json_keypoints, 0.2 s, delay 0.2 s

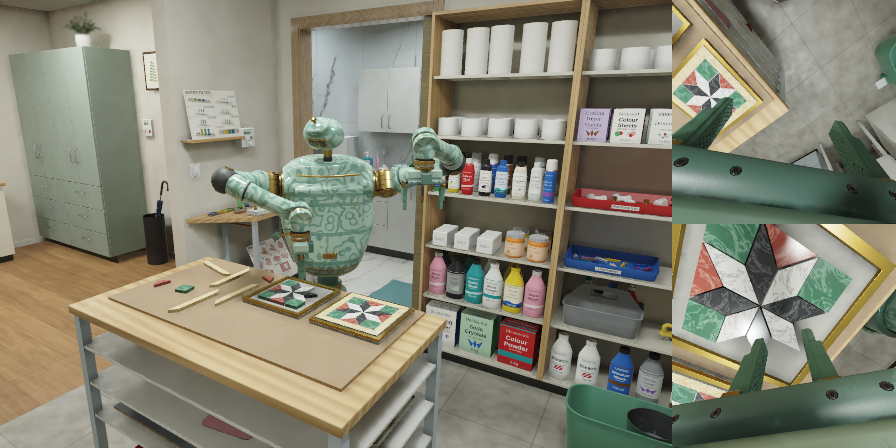R 418 -121 972, 0 0 -100, -100 -6 0, 40. L 481 285 1219, 0 1 -100, 0 100 1, 110. Base. Camera 1955 -125 1555, -96 8 -26, 8 100 0
{"right": {"points": [418.2, -121.0, 1091.9, 448.3, -119.1, 972.0, 388.4, -122.9, 971.9]}, "left": {"points": [480.7, 283.9, 1338.7, 480.9, 349.6, 1219.1, 480.9, 219.6, 1218.4]}, "base": [0.0, 0.0, 0.000]}

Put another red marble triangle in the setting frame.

{"right": {"points": [418.6, -120.2, 1091.8, 448.7, -118.4, 971.8, 388.8, -122.3, 971.7]}, "left": {"points": [481.4, 284.8, 1338.2, 481.5, 350.4, 1218.5, 481.5, 220.4, 1217.8]}, "base": [9.5, 40.0, -0.192]}
